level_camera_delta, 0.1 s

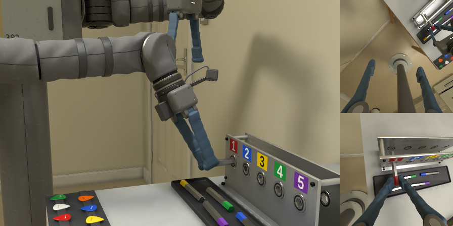R 77 242 758, 45 88 -14, 29 -30 -91, 11. L 37 43 1002, 0 100 0, -56 0 -83, 124. Camera 313, 0 18 98, 100 0 0

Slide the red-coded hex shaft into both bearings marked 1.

R506500502501500500489 L500500500
